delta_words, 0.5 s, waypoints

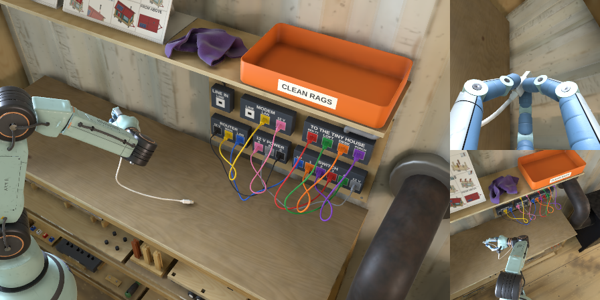R -355 951 1125, -46 26 85, 71 -46 53, 7, tips 0 -15 146, 5 2 142, -12 8 146. Base. Camera 1298, 0 70 72, 100 0 0

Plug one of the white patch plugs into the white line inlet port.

R right 110 down 20 away 20 tipnear 8 cw 21 tipright 1 close 7t500512494i495497497m509487493 B500500500
